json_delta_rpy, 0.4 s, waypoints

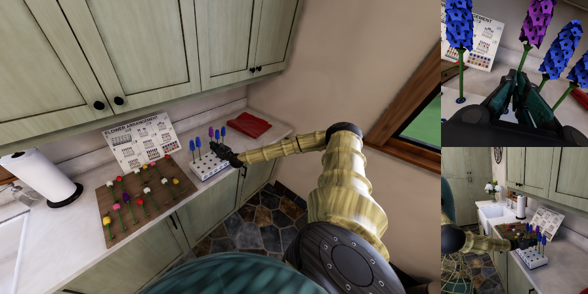R 805 -411 142, 98 13 -13, 13 -99 0, 5. Base. Camera 123 -46 770, 65 -41 -64, -53 -85 0

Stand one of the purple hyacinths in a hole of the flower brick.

{"arm": {"position": {"x": 0.4, "y": -0.1, "z": -32.9}, "rotation": {"roll": 0.1, "pitch": 0.1, "yaw": 0.0}, "grip": 0.00}, "base": {"forward": -0.1, "left": 0.0, "turn_left": 0.0}}
